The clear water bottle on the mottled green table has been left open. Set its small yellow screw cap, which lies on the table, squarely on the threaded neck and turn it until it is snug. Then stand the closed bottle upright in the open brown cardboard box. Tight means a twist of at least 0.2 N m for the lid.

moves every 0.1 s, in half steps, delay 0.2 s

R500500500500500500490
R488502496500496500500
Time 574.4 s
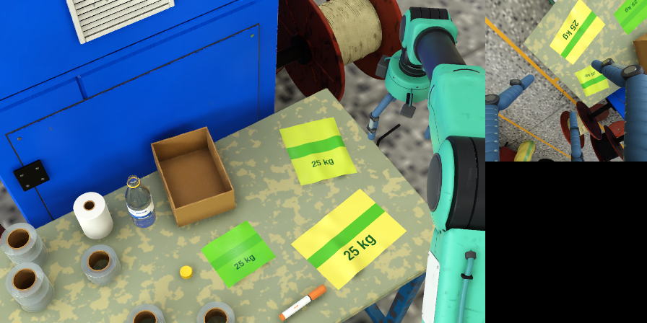C556 R580792473500600500414500449128e568667356

R469506487500488500480
R442514476500480500500
R421522467500472500478
R405528461500468500500
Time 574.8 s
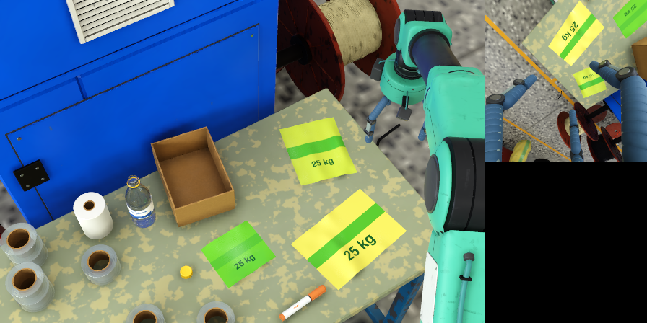C556 R574794470500600500418500443107e565666355

R398528458500468500490
R396526456500468500500
R396528456499466502490
R396530456499466502500
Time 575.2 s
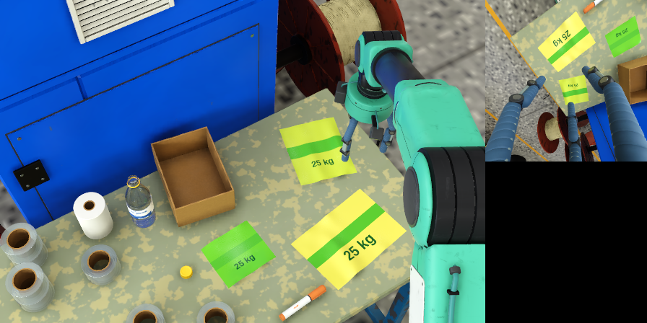C556 R554800462501600500433501426088e557664350

R396530456499468502490
R395530458500468503500
R396532456500468503490
R396532456499466502500
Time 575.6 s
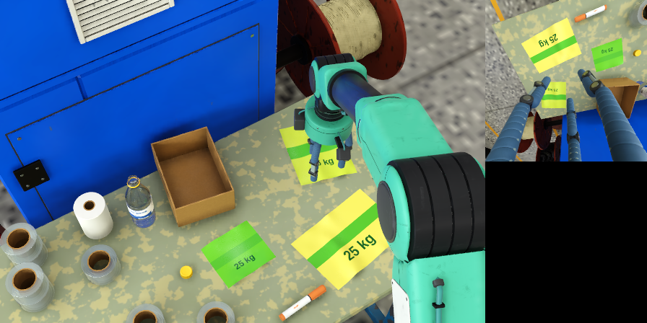C556 R533806453501600500452501412068e549663346

R396532456499466502500
R396534459499468502500
R398534458500468503500
R398536458500468503500
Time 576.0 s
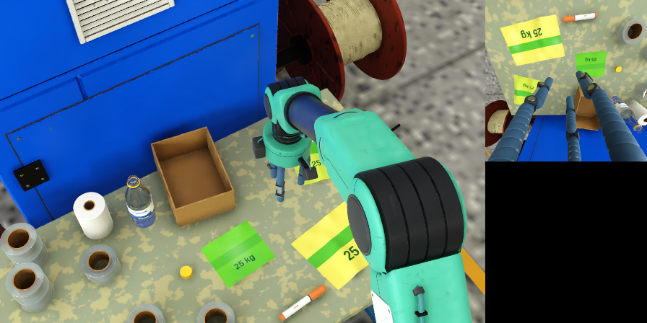C556 R512813444501600500474500403058e540664345

R398538458499466502500
R399542459499466502500
R399544459499468502500
R402548459500468503500
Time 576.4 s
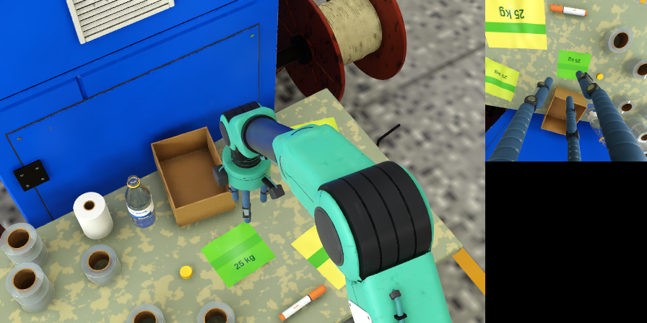C556 R491821435501600500498500400058e530666344

R402552462500468503500
R408556461499468502500
R409562462499468502500
R414572466500466503500
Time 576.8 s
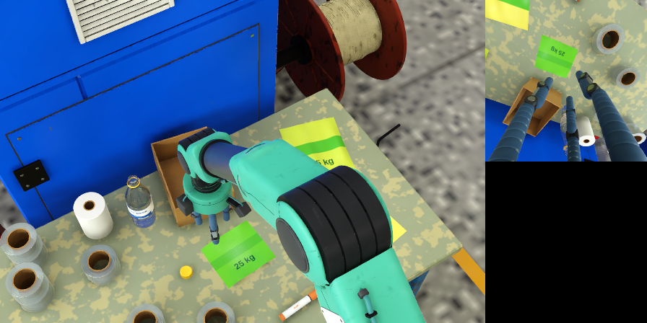C556 R471831427501600500520500402058e519672346

R424578469500466503500
R441580475500470503500
R459580484500476503500
R476566491500484503500
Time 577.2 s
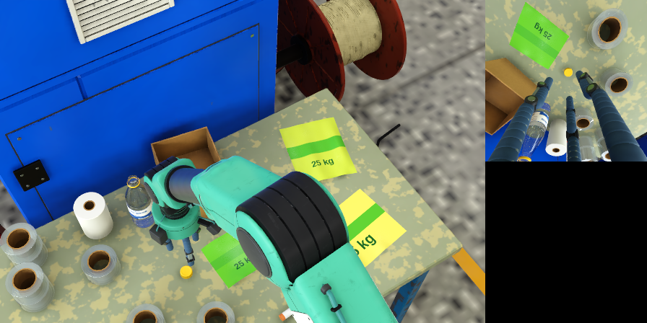C556 R455847420501600500542500409058e507680349

R490548497500490503500
R496528499
R499512502
R502504501
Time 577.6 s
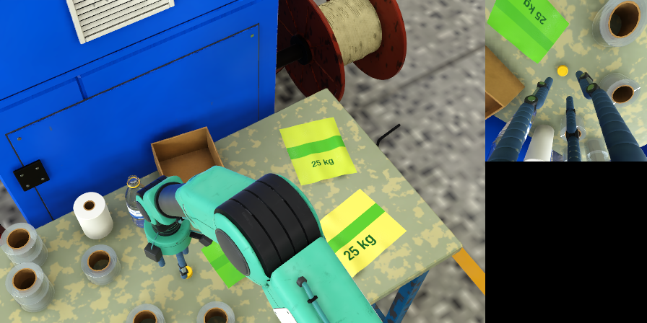C556 R452858419500600500550500413058e502687353

hold
hold
hold
R509512505500500500495
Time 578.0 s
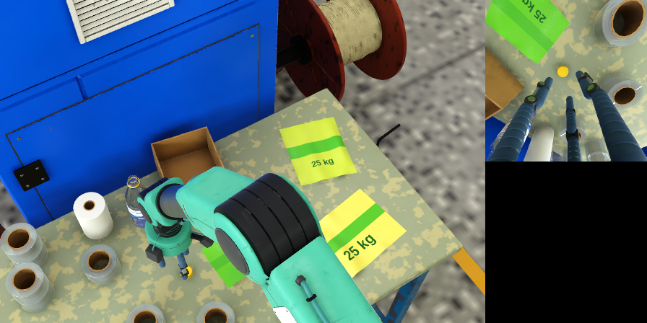C556 R452858419500600500550500413058e502687353

R518530510500500500490
R519552508
R512562507
R506560502
R503552503
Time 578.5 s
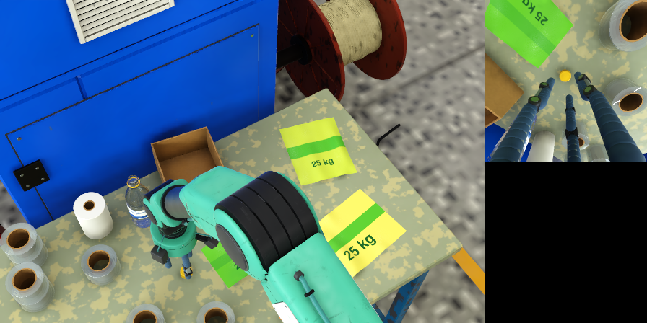C556 R455866420500600500550500413048e501692358

R501538498
R500526500
R500518500500500500460
R500520500500500500490
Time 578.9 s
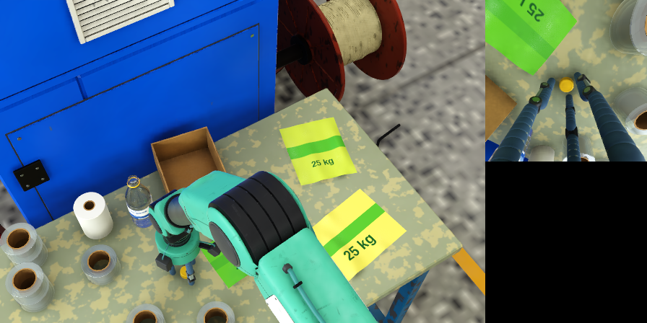C556 R455874421500600500550500413048e500697360

R500520500500500500490
R500520500500500500490
hold
R501520498500500500460
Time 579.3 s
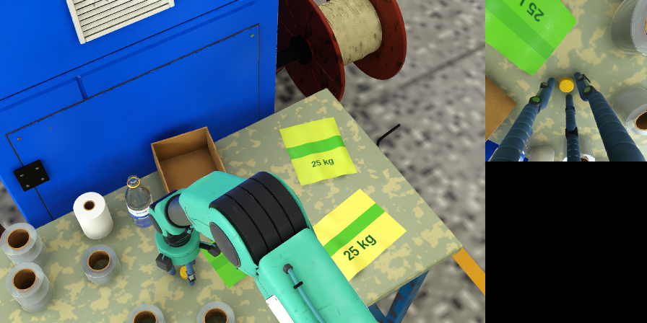C556 R455874421500600500550500413041e500697360

R501520498500500500461
hold
hold
hold
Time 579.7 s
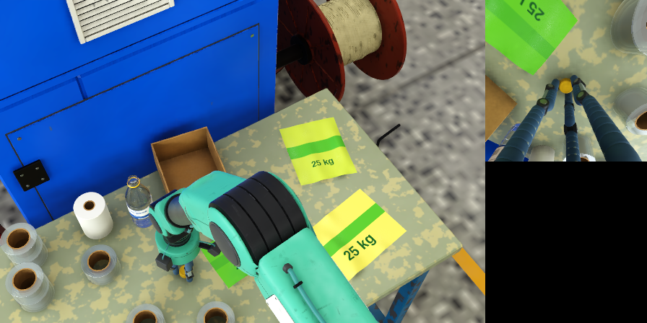C556 R455874421500600500550500413030e500697361

R501498498500490500500
R501476498500478500500
R499436502500464500500
R496404505500458500500
R491390508498454499500
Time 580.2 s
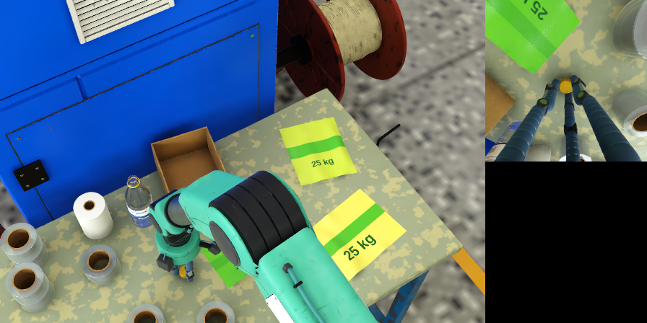C556 R455871421500600500558500419030e501693358

R488388511498454499500
R482386519498452499500
R477388525498452499500
R468394533498454499500
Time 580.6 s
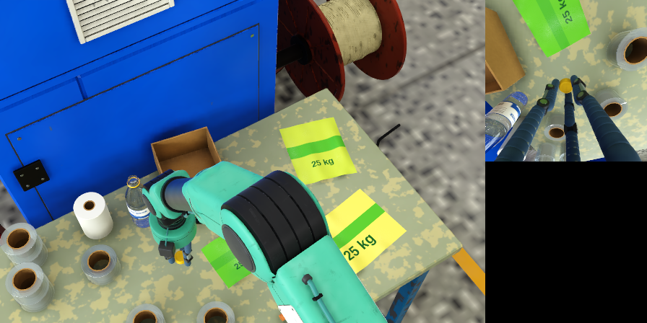C556 R454849423500600500581500442029e507682351

R460402540500454500500
R451410550500454500500
R443422557500452500500
R436436566500452500500
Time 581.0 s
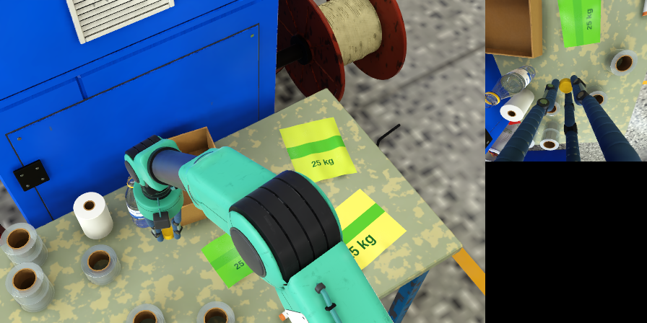C556 R447828430500600500596500472030e507677348

R429452571500454500500
R425470576500454500500
R425490576502454501500
R433508566502460501500
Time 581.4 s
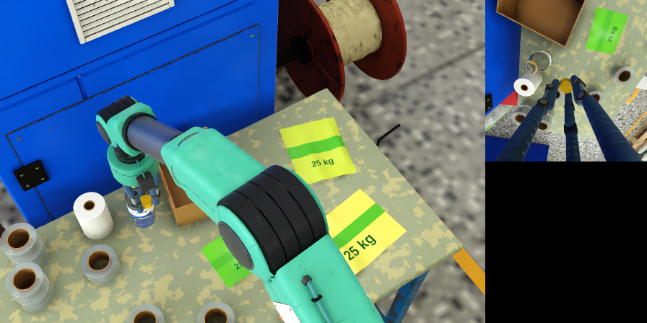C556 R433816443501600499600499505030e500684355

R444520555502470501500
R463526539503480503500
R478524524503490503500
R491514511
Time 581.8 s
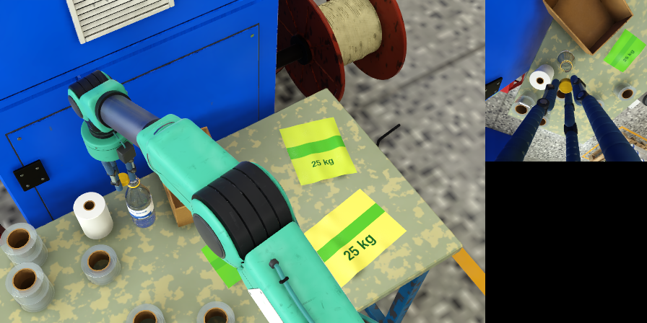C556 R420817456501600499595499531030e492697364

hold
R500504500
hold
hold
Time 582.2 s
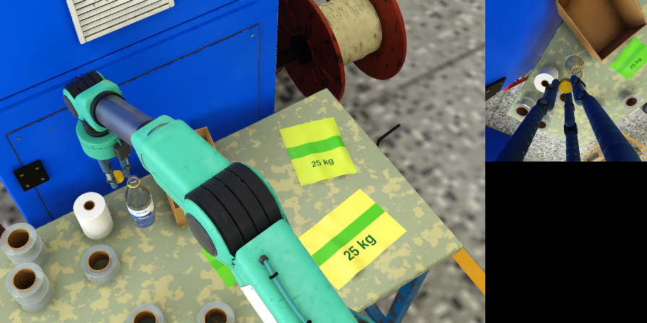C556 R418820458500600500594500534030e491698365

hold
R513500503
R526502506500498500500
R536502509
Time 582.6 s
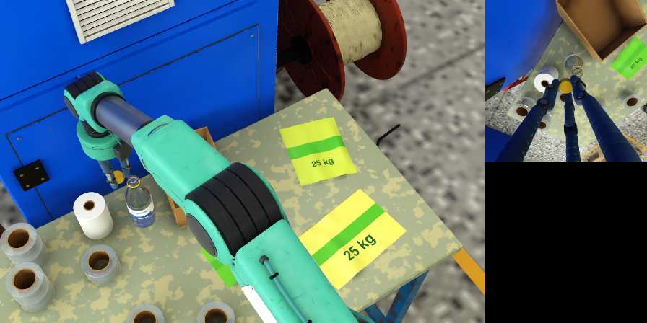C556 R418820458500600500594500533030e492698365

R535504508
R525508505
R514512501
R506512502
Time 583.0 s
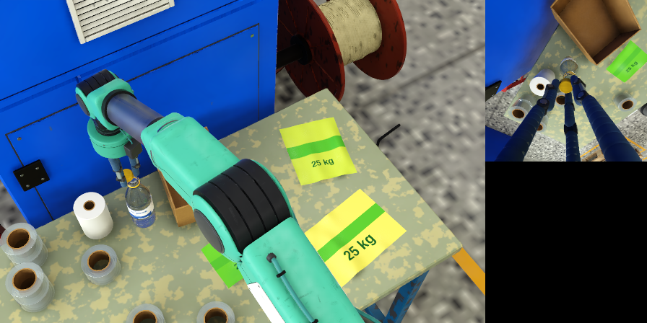C556 R425821460500600500594500534030e495696366

R503512500
R500514500
R500516500
R500518500
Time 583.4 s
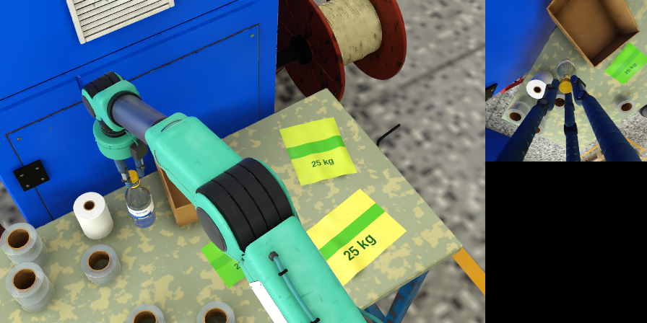C556 R426824460500600500594500534030e495697366

R500518500
R500510500
hold
hold
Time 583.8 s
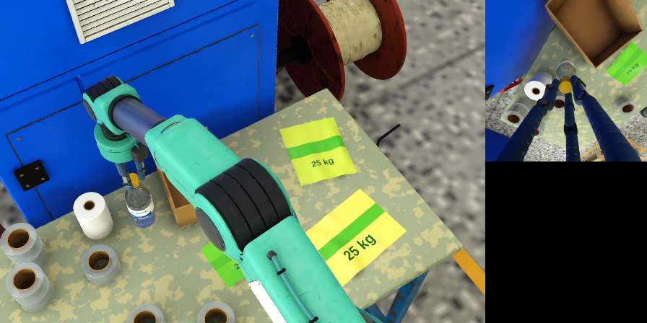C556 R426826460500600500594500534030e494699367

R500510500500524500500
R500510500500550500500
R500510500502578501500
R500510500503596500500
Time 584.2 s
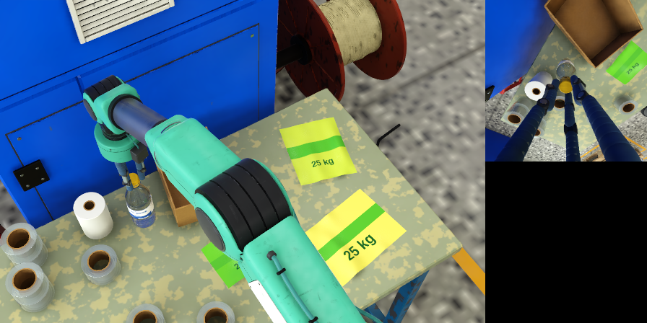C556 R426826460500600499597500524030e494699367

R500510500500606500500
R500510500500608500500
R500510500500608500500
R500510500501608498500
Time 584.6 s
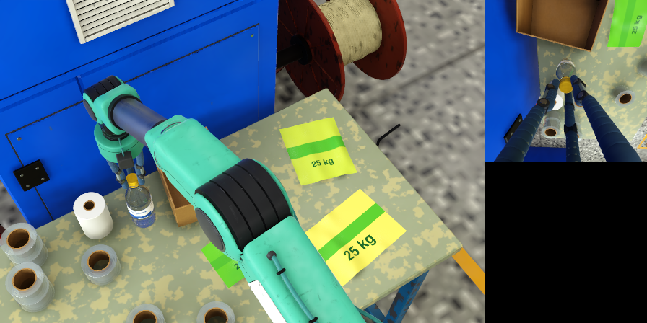C556 R426826460500600499591500459029e495699367

R500508500501608498500
R501508498500608500500
R501508498500608500500
R500508500500608500500
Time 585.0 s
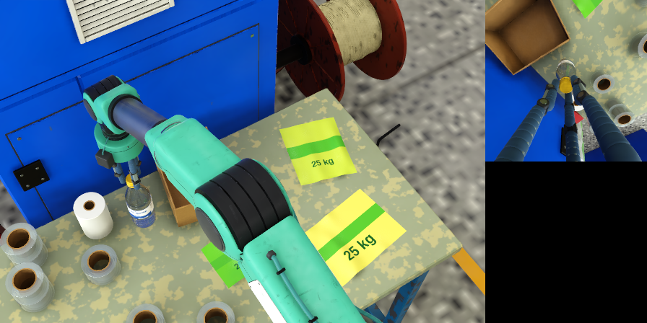C556 R426826460500600500538500408029e495699367

R500508500501608498500
R500508500500608500500
R501508498500608500500
R501508498500608500500
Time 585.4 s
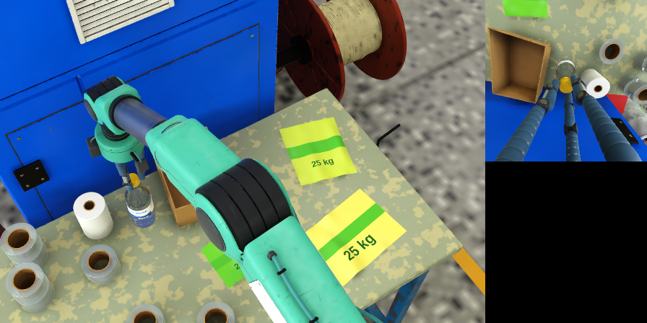C556 R426826460500600500464500407030e495699367

R500506500498608499500
R500506500498608499500
R500506500500608500500
R501510498500596500500
